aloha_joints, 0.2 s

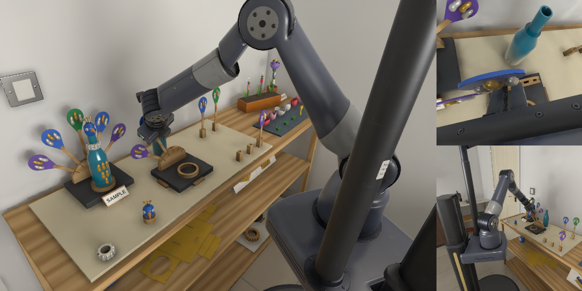R joints -53 48 77 -51 43 51, 509 403 167, 64 -3 -77, 45 -80 40, 9. Torso joints 532. Base. Camera -302 481 625, 80 -29 -52, -33 -94 2
[-0.926, 0.833, 1.339, -0.884, 0.746, 0.888, 0.08, 0.532, 0.000, 0.000, 0.000]

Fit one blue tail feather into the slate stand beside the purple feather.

[-0.919, 0.841, 1.344, -0.893, 0.733, 0.898, 0.00, 0.532, 0.000, 0.000, 0.000]
